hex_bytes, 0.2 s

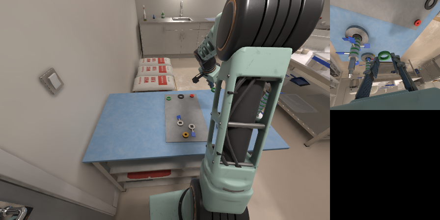R 298 418 611, 48 82 31, -54 0 84, 40. Base. Camera 680, 0 71 71, 100 0 0

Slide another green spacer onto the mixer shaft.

6FF5D97A3835803842C86800800800
